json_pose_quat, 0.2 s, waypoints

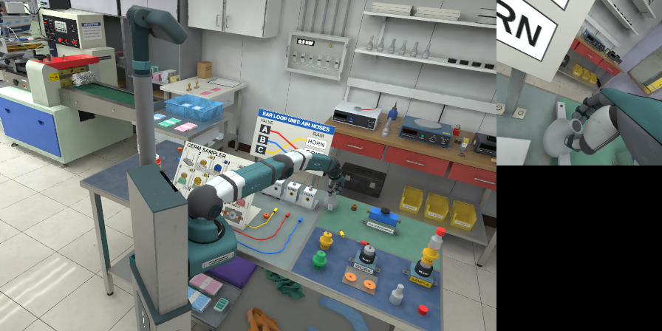R 851 133 927, 0 7 -100, 100 5 0, 29, tips 15 23 124, 24 68 126, 6 67 125. Base. Camera -339 -770 1786, 52 72 -47, 84 -54 9
{"arm": {"position": [0.851, 0.133, 0.927], "rotation": [0.024, -0.687, -0.726, -0.023], "gripper": 0.029, "thumb": [0.015, 0.023, 0.124], "index": [0.024, 0.068, 0.126], "middle": [0.006, 0.067, 0.125]}, "base": [0.000, 0.000, 0.000]}

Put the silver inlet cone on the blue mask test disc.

{"arm": {"position": [0.852, 0.133, 0.927], "rotation": [0.016, -0.678, -0.735, -0.015], "gripper": 0.045, "thumb": [0.015, 0.017, 0.124], "index": [0.024, 0.077, 0.126], "middle": [0.006, 0.077, 0.125]}, "base": [0.000, 0.000, 0.001]}
